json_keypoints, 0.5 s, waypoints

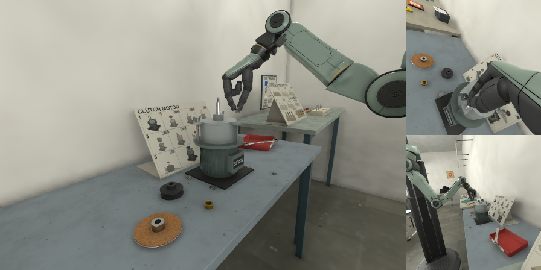R 192 534 276, 0 1 -100, -26 96 1, 0, tips 19 48 148, 22 67 150, 8 53 79, -13 50 70. Base. Camera -434 366 337, 88 42 -24, 42 -91 -4
{"arm": {"points": [191.8, 533.3, 396.0, 194.8, 524.5, 275.9, 189.6, 543.8, 276.1], "thumb": [19.4, 47.8, 148.4], "index": [22.0, 66.5, 150.0], "middle": [8.2, 53.1, 78.9], "ring": [-13.4, 50.2, 70.5]}, "base": [0.0, 0.0, 0.000]}

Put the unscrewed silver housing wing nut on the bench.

{"arm": {"points": [126.2, 511.1, 286.5, 129.8, 502.6, 166.5, 122.6, 521.2, 166.6], "thumb": [20.0, 54.5, 146.2], "index": [23.0, 59.6, 148.0], "middle": [8.2, 53.0, 78.4], "ring": [-13.3, 51.1, 68.6]}, "base": [0.2, 0.0, -0.001]}
